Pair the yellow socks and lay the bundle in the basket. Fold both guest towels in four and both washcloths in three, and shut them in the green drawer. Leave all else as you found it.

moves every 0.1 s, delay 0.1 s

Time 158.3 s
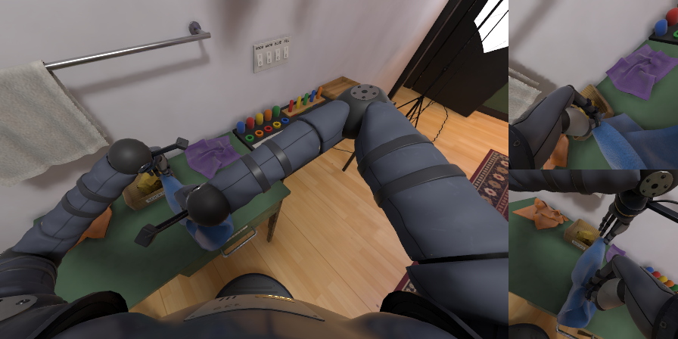C552 R454612293488599493438498579000t514535624i521550626m504547625r487547622l472549609e545545314 L424612331498600503547504412000t515460625i522448626m508448627r488453622l473451609e381599260 E500552

R501498500 L501498500
R501496501e504507501 L501496501
R502494502e506509501 L502494501
R504492503501500500500e507504501 L504491502501500501500
R505487503e507497500 L506487503502500501500
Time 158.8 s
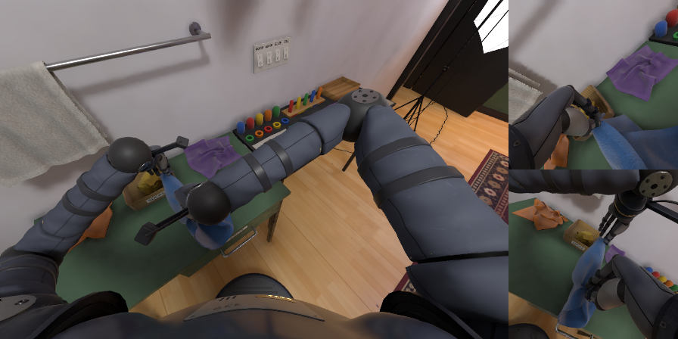C552 R454611293488599493439498579000t514535624i521550626m504547625r487547622l472549609e546547314 L424611331498600503547504412000t515460625i522448626m508448627r488453622l473451609e381599261 E500552

R507484504502500501500 L506484504502500501500
R508481505502500501500 L508481505502500501500
R509478507502500501500 L510477506502500501500e507491521
R510476508503500501500 L511476507502500502500e499477523
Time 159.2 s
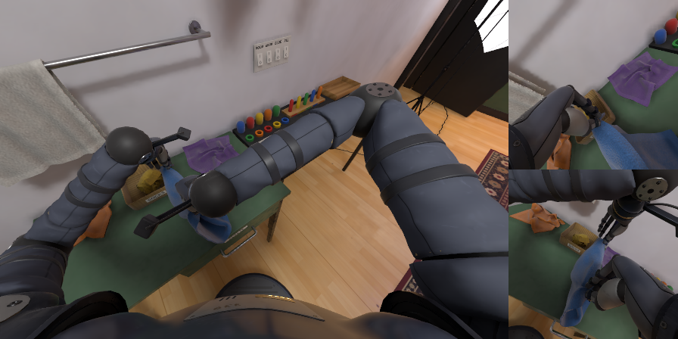C552 R457603295487599496439495579000t514535624i521550626m504547625r487547622l472549609e551544314 L427603333497600506547507412000t515460625i522448626m508448627r488453622l473451609e384598268 E500552

R511475508503500501500 L511475508503500502500e492464524
R511475508502500501500 L511475508503500501500e490460522
R511475508502499501500 L511475508503500501500e494460521
R511475509503500501500 L512476508503500501500e499461520
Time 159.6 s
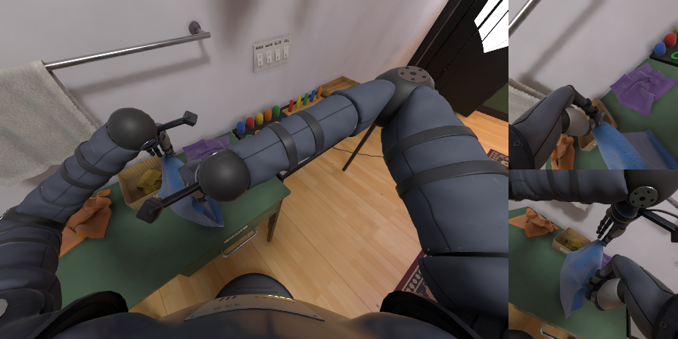C552 R462592299485599500439491579000t514535624i521550626m504547625r487547622l472549609e558537313 L432592337494599510547512412000t515460625i522448626m508448627r488453622l473451609e382584278 E500552

R512476509503500501500 L513476508503500501500e501464518
R513477509502500501500 L513476509503500501500e503465517
R513476509502500501500 L513476509502500501500e507468517
R513476509502500501500 L513476509502500501500e507471515
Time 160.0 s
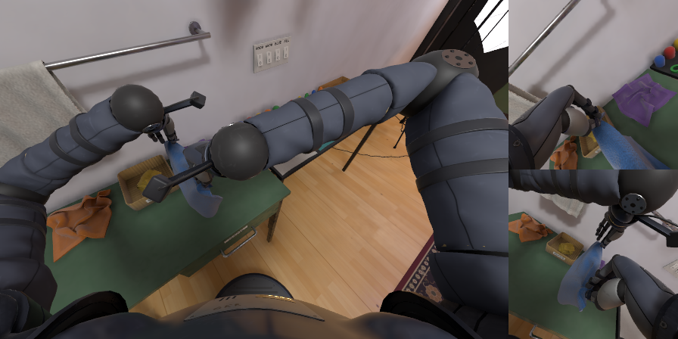C552 R467582304483599503439487578000t514535624i521550626m504547625r487547622l472549609e566531311 L437582341492599515547517413000t515460625i522448626m508448627r488453622l473451609e382568286 E500552

R514477510502500501500 L513476510503500501500e510471514
R514477510502500501500 L514476510503501501500e511475513
R514477510501500502500 L514477510502501501500e512475512
R514477511501500502500 L514477510502500501500
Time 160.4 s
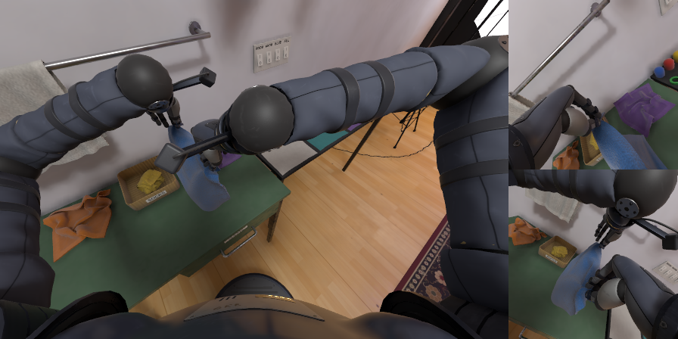C552 R473571308482598507439484577000t514535624i521550626m504547625r487547622l472549609e575526308 L443571345490598519546521414000t515460625i522448626m508448627r488453622l473451609e386556293 E500552

R515477511502500501500 L515477510503500501500
R515478511502500501500 L515478511503500502500e513474509
R515478511 L515478511503500502500e513464506
R515478511501500501500 L516478511503500501500e513465504
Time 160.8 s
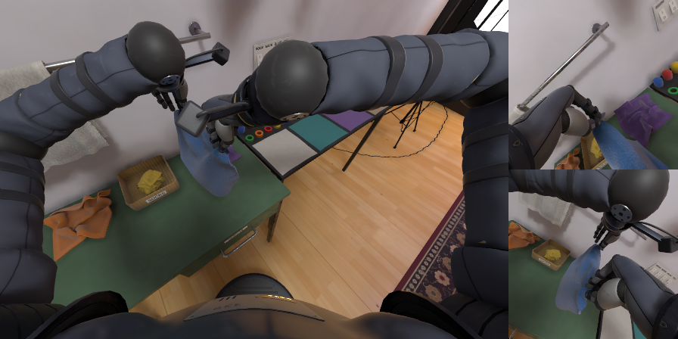C552 R479561313480597509439480577000t514535624i521550626m504547625r487547622l472549609e584524304 L450561350488597522546525415000t515460625i522448626m508448627r488453622l473451609e393546298 E500552

R516479511502500502500 L516479511502500501500e514467503
R516480512502500502500 L516479512502500501500e515468502
R516480512502500501500 L516480512503500501500e516467500
R517481512502500501500 L516481512e517468499
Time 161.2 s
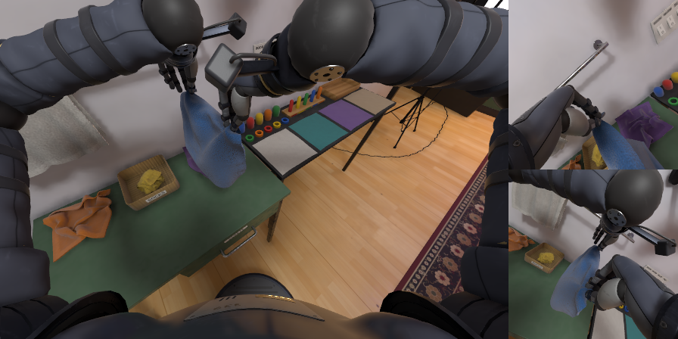C552 R487551319477597511440477576000t514535624i521550626m504547625r487547622l472549609e594523299 L457551357486596526545529416000t515460625i522448626m508448627r488453622l473451609e401527299 E500552

R517482513502500501500 L517481512502500501500e518470498
R518483513502500501500 L518482513e520474499
R518483513502500502500 L518483513e521483502
R518484513 L518484513501501500500e520490504
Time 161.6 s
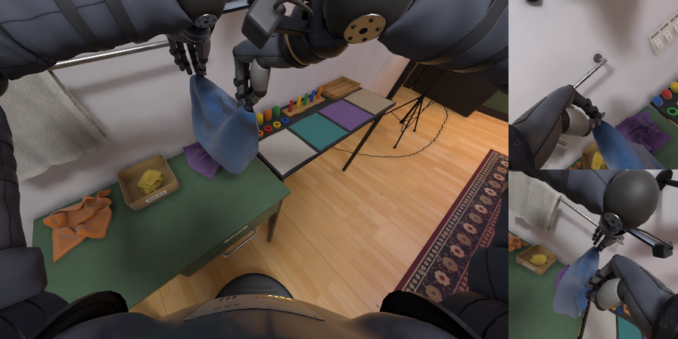C552 R494544324476596514440474576000t514535624i521550626m504547625r487547622l472549609e599523296 L464544362485595528545532417000t515460625i522448626m508448627r488453622l473451609e408517299 E500552

R517487513501500501500 L517486513502501501500
R514488511502500501500 L514488512
R512490510 L512490509501500500500
R510492508501500501500 L510492507
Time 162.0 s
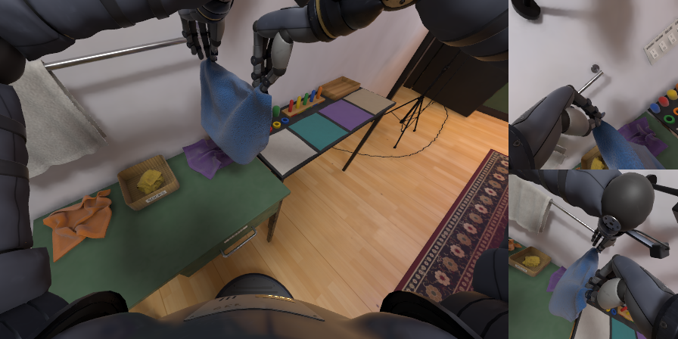C552 R501537330474595516441471575000t514535624i521550626m504547626r487547622l472549609e604525292 L471537367484594529544533417000t515460625i522448626m508448627r488453622l473451609e416514301 E500552

R508494506 L508494506501500500500
R505496503 L505496504
R503498502 L503497502
hold
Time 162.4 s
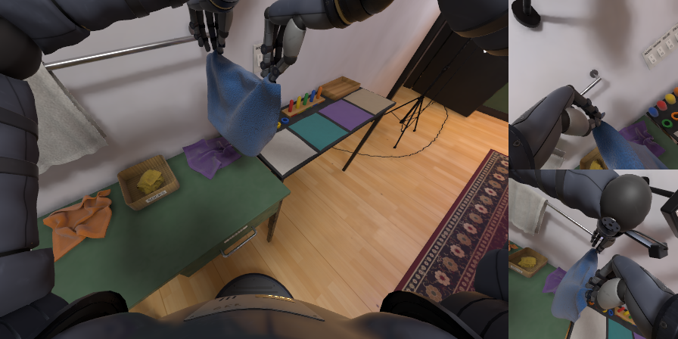C552 R504535333473595517441470575000t514535624i521550626m504547626r487547622l472549609e606526291 L475535370484594530544534417000t515460625i522448626m508448627r488453622l473451609e421513302 E500552

hold
hold
hold
hold
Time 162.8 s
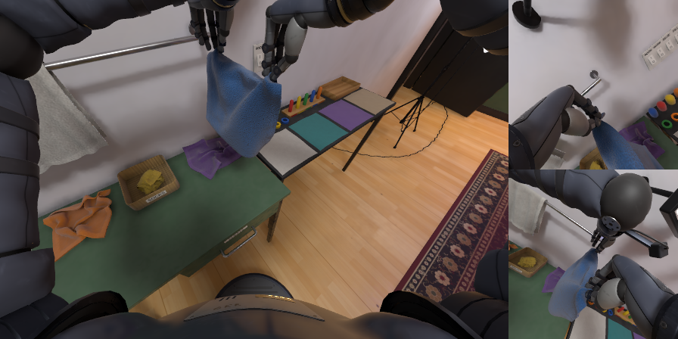C552 R505534333473595517441470575000t514535624i521550626m504547626r487547622l472549609e606526291 L475534371484594530544534417000t515460625i522448626m508448627r488453622l473451609e422513302 E500552

R499499499
hold
hold
hold
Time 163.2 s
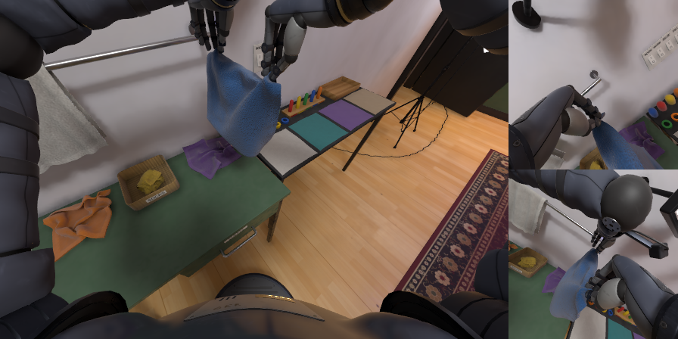C552 R505534333473595517441470575000t514535624i521550626m504547626r487547622l472549609e606526291 L475534371484594530544534417000t515460625i522448626m508448627r488453622l473451609e422513302 E500552

hold
hold
hold
R500500500
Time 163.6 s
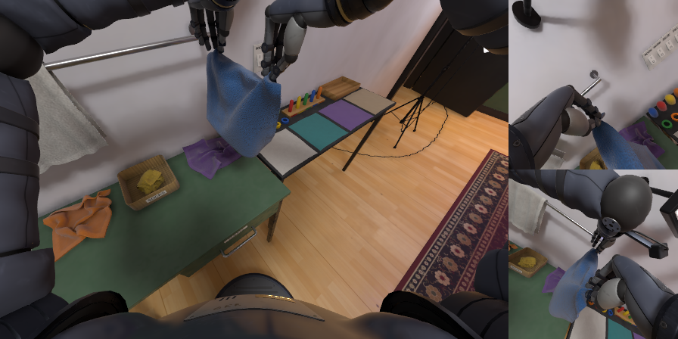C552 R505534333473595517441470575000t514535624i521550626m504547626r487547622l472549609e606526291 L475534371484594530544534417000t515460625i522448626m508448627r488453622l473451609e422513302 E500552

hold
hold
hold
hold
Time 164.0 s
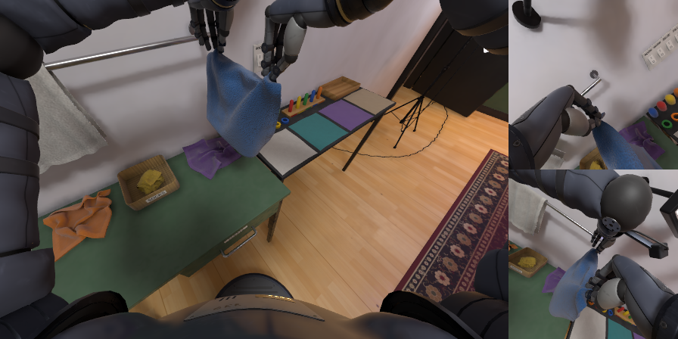C552 R505534333473595517441470575000t514535624i521550626m504547626r487547622l472549609e606526291 L475534371484594530544534417000t515460625i522448626m508448627r488453622l473451609e422513302 E500552

hold
hold
hold
hold
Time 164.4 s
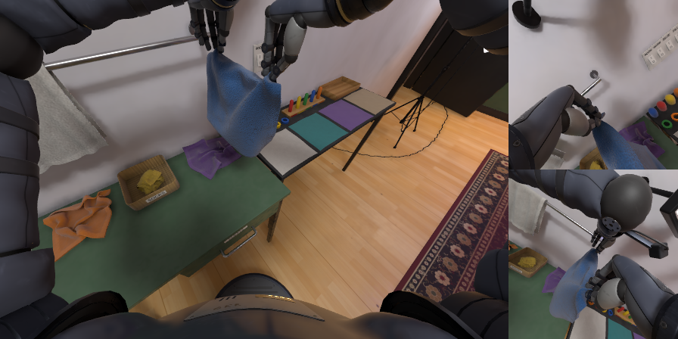C552 R505534333473595517441470575000t514535624i521550626m504547626r487547622l472549609e606526291 L475534371484594530544534417000t515460625i522448626m508448627r488453622l473451609e422513302 E500552

hold
hold
hold
hold
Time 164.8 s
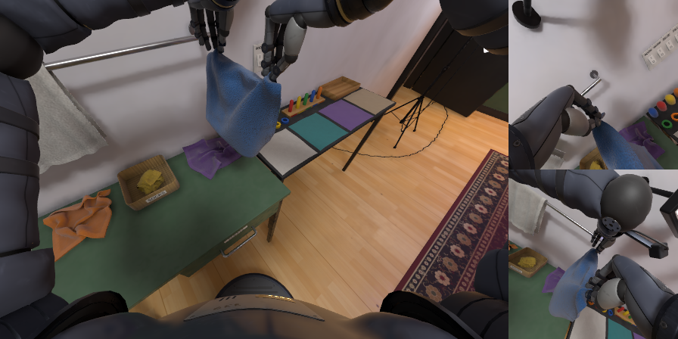C552 R505534333473595517441470575000t514535624i521550626m504547626r487547622l472549609e606526291 L475534371484594530544534417000t515460625i522448626m508448627r488453622l473451609e422513302 E500552

hold
hold
hold
hold
